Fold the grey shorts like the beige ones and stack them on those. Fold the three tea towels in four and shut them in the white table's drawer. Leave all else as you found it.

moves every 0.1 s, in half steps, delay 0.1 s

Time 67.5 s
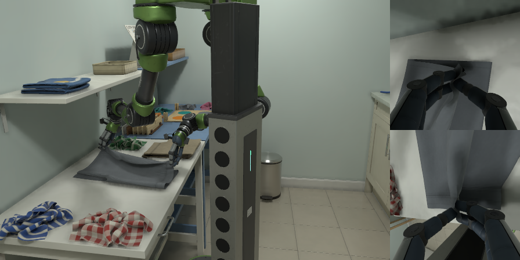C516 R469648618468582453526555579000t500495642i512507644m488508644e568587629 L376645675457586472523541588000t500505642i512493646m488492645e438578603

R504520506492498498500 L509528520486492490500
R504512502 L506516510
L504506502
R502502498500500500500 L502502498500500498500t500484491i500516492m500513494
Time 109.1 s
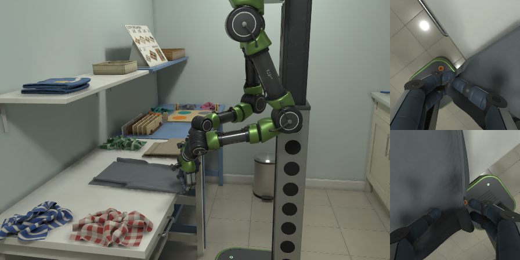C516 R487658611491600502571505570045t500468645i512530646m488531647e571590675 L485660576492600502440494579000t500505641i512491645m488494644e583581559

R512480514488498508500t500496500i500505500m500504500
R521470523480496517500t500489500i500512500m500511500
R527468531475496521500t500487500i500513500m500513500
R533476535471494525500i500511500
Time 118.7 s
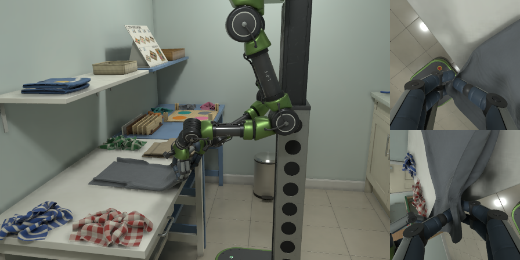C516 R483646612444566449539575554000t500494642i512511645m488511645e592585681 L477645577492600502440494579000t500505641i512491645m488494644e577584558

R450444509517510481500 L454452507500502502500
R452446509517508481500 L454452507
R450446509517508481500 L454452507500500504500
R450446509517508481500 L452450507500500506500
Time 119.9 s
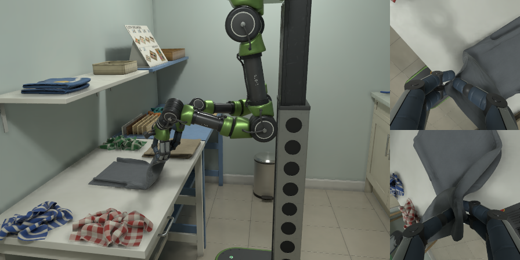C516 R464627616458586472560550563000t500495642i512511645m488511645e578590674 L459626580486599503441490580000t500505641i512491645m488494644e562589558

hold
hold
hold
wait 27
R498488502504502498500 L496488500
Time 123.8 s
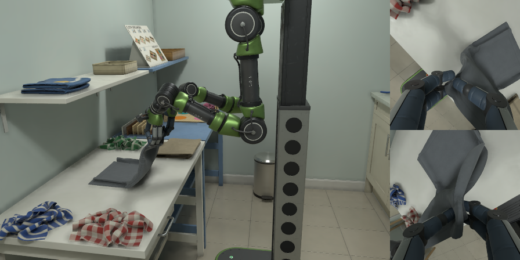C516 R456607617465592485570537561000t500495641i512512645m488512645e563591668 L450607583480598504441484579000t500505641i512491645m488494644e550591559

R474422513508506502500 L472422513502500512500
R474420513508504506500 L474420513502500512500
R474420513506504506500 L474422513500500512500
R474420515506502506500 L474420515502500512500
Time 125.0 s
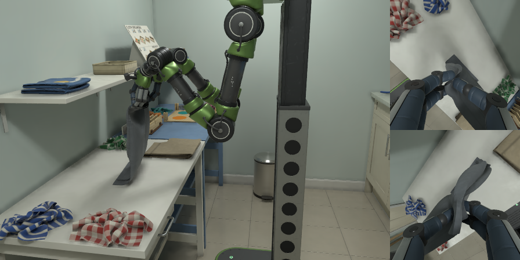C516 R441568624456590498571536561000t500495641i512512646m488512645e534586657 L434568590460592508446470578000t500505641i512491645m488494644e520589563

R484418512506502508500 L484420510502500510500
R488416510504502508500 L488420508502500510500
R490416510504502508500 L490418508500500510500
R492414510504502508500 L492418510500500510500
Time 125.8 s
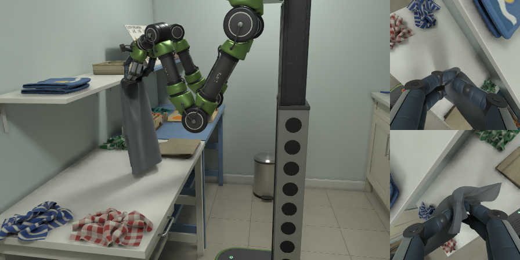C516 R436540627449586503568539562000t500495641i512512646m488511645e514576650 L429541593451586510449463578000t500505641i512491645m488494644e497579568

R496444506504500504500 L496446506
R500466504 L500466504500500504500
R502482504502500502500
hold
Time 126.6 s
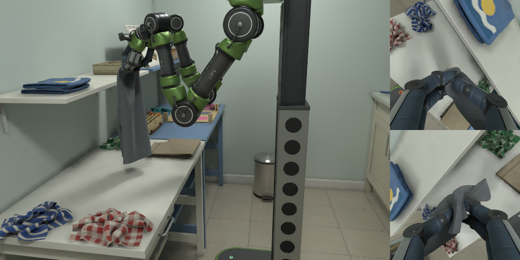C516 R435533628447585504567539563000t500495641i512512646m488511645e508572648 L428534594448585510450461578000t500505641i512491645m488495644e491576570

hold
hold
hold
hold
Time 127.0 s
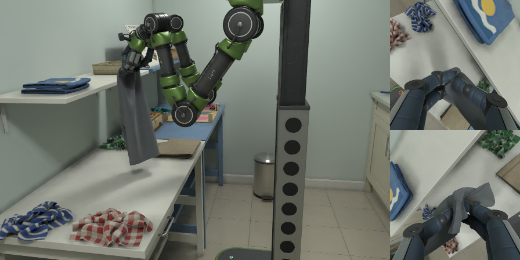C516 R435533628447585504567539563000t500495641i512512646m488511645e508572648 L428534594448585510450461578000t500505641i512491645m488495644e491576570

hold
hold
hold
hold
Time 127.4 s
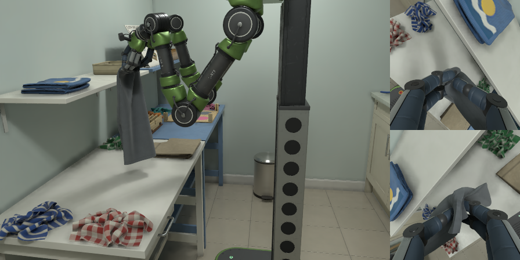C516 R435533628447585504567539563000t500495641i512512646m488511645e508572648 L428534594448585510450461578000t500505641i512491645m488495644e491576570

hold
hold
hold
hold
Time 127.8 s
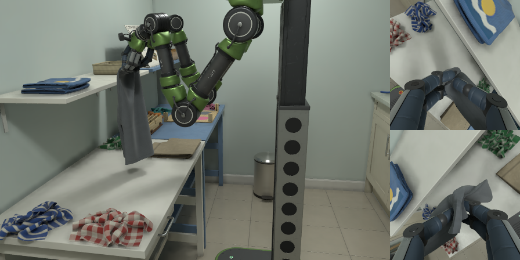C516 R435533628447585504567539563000t500495641i512512646m488511645e508572648 L428534594448585510450461578000t500505641i512491645m488495644e491576570

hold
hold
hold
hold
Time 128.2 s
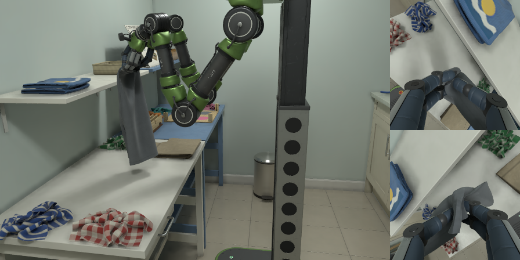C516 R435533628447585504567539563000t500495641i512512646m488511645e508572648 L428534594448585510450461578000t500505641i512491645m488495644e491576570

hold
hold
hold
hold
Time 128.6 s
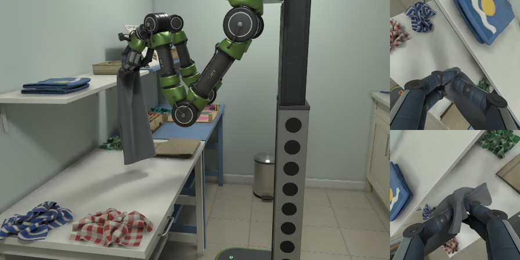C516 R435533628447585504567539563000t500495641i512512646m488511645e508572648 L428534594448585510450461578000t500505641i512491645m488495644e491576570

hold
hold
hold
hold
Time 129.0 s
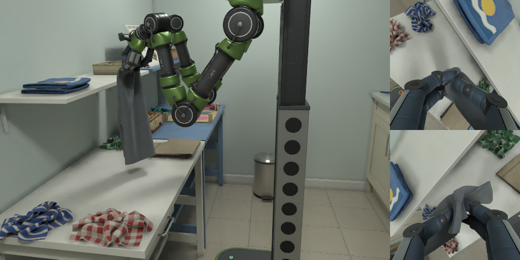C516 R435533628447585504567539563000t500495641i512512646m488511645e508572648 L428534594448585510450461578000t500505641i512491645m488495644e491576570

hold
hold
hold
R504494502 L504500504
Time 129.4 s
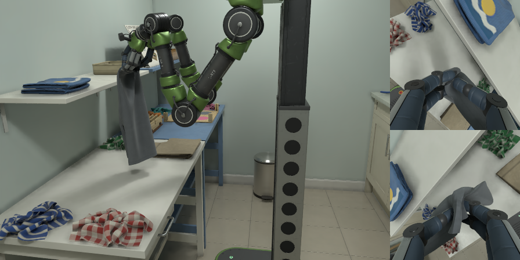C516 R435533628447585504567539563000t500495641i512512646m488511645e508572648 L428534594448585510450461578000t500505641i512491645m488495644e491576570

R504488504 L504502506
R502482508 L504504510
R502476510500502502500 L502506514500500502500
R502474510 L502506516
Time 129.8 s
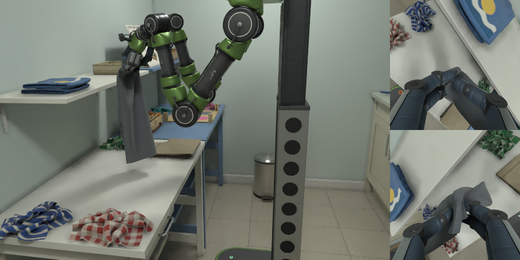C516 R435531629447585504568539563000t500495641i512512646m488511645e507570648 L428535595448585510450461577000t500505641i512491645m488495644e492576570

R502474510 L502506516
R502476508 L504504514
R502482508 L504504512
R504488504
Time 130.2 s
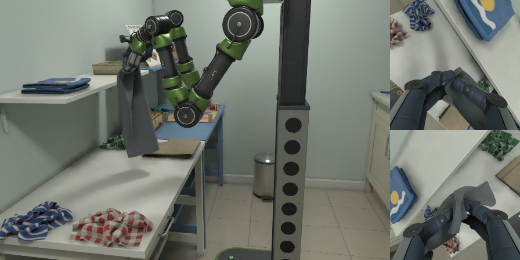C516 R435527630447584505568539562000t500495641i512512646m488511645e504568648 L428536597448585510451461577000t500505641i512491645m488495644e493577572

hold
hold
hold
hold
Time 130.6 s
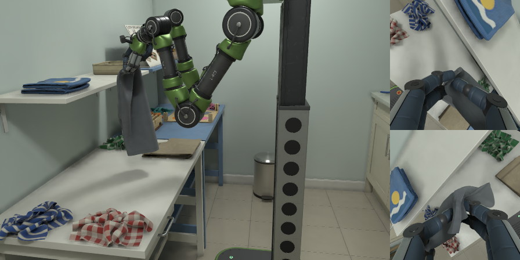C516 R435527630447585505568539562000t500495641i512512646m488511645e503568648 L428536598448585510451460577000t500505641i512491645m488495644e494577572

hold
hold
L506498502
hold
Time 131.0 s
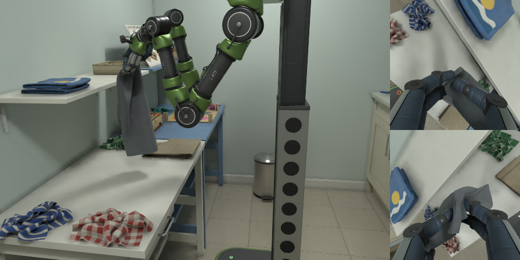C516 R435527630447585505568539562000t500495641i512512646m488511645e503568648 L428536598448585510451460577000t500505641i512491645m488495644e494577572

hold
hold
hold
hold
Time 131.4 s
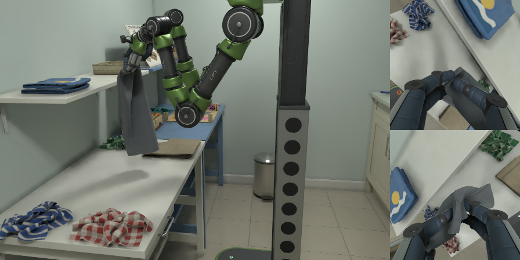C516 R435527630447585505568539562000t500495641i512512646m488511645e503568648 L429536598448585510451460577000t500505641i512491645m488495644e494577572

hold
hold
hold
hold
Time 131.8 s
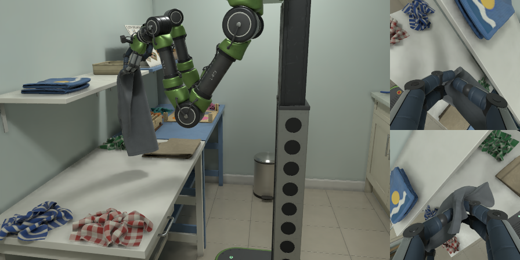C516 R435527630447585505568539562000t500495641i512512646m488511645e503568648 L429536598448585510451460577000t500505641i512491645m488495644e494577572

hold
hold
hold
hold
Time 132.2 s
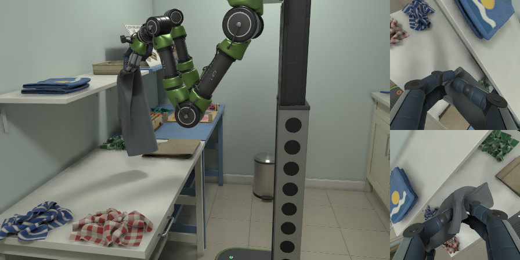C516 R435527630447585505568539562000t500495641i512512646m488511645e503568648 L429536598448585510451460577000t500505641i512491645m488495644e494577572

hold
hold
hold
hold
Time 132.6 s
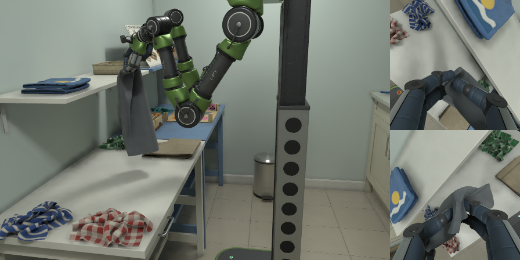C516 R435527630447585505568539562000t500495641i512512646m488511645e503568648 L429536598448585510451460577000t500505641i512491645m488495644e494577572

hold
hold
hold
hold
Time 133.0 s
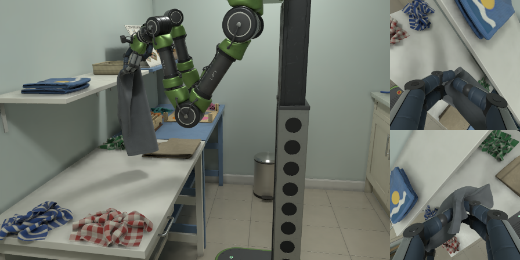C516 R435527630447585505568539562000t500495641i512512646m488511645e503568648 L429536598448585510451460577000t500505641i512491645m488495644e494577572

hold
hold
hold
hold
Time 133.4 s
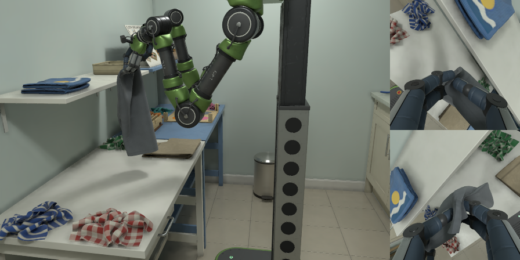C516 R435527630447585505568539562000t500495641i512512646m488511645e503568648 L429536598448585510451460577000t500505641i512491645m488495644e494577572

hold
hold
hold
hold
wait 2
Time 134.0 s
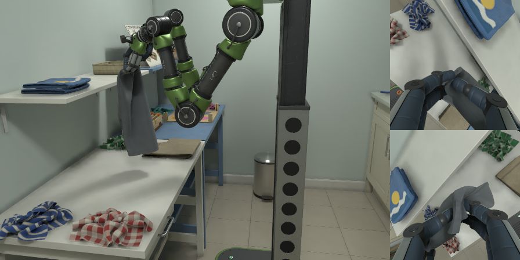C516 R435527630447585505568539562000t500495641i512512646m488511645e503568648 L429536598448585510451460577000t500505641i512491645m488495644e494577572

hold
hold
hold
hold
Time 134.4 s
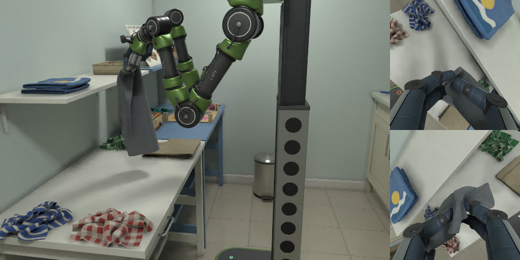C516 R435527630447585505568539562000t500495641i512512646m488511645e503568648 L429536598448585510451460577000t500505641i512491645m488495644e494577572

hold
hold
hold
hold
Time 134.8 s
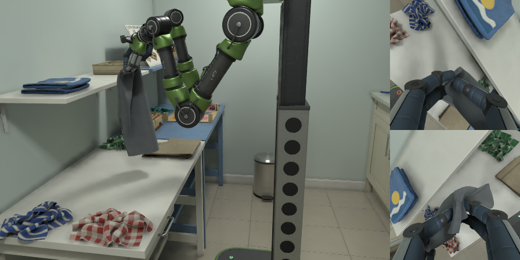C516 R435527630447585505568539562000t500495641i512512646m488511645e503568648 L429536598448585510451460577000t500505641i512491645m488495644e494577572

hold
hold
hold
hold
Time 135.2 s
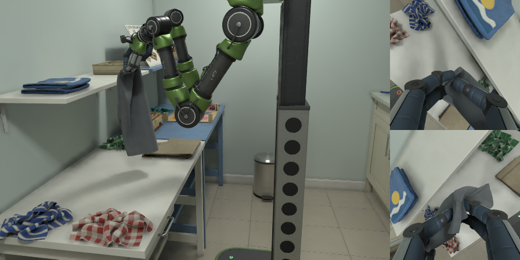C516 R435527630447585505568539562000t500495641i512512646m488511645e503568648 L429536598448585510451460577000t500505641i512491645m488495644e494577572

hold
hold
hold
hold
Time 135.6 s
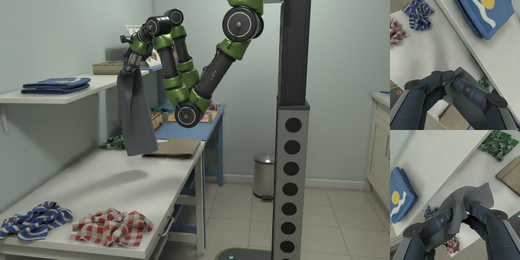C516 R435527630447585505568539562000t500495641i512512646m488511645e503568648 L429536598448585510451460577000t500505641i512491645m488495644e494577572

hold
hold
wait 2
R494504502492502502500 L494500500
R484510504484502502500 L482502499
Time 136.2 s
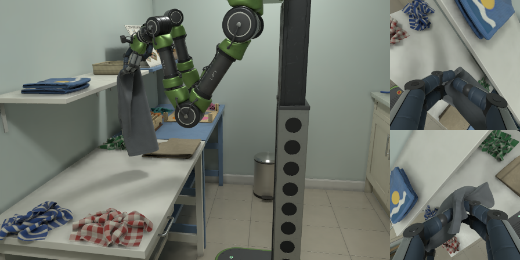C516 R435527630447584505568539562000t500495641i512512646m488511645e504568648 L429536598448585510451460577000t500505641i512491645m488495644e494577572

R470522507474504503500 L468504499502498500500
R460530507466506505500 L456508499
R452536509460506507500 L450508499
R450538507458506507500 L448510498502498500500
